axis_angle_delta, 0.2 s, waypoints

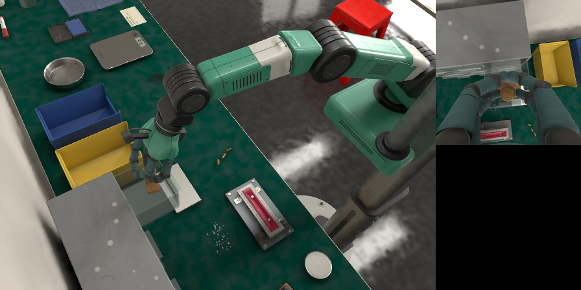R 182 755 355, 4 43 -90, 100 -10 0, 0, tips 18 -7 146, 18 6 146, -18 19 147, -18 -21 147. Camera -228 879 1096, 43 -35 -83, -54 -84 7

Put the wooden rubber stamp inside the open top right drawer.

position: -0.2 0.3 -3.3; rotation: 0.92 0.19 0.35 0.2; thumb: 0.0 0.2 -0.1; index: 0.0 -0.3 -0.2; middle: 0.0 -0.5 -0.1; ring: 0.0 0.5 -0.1
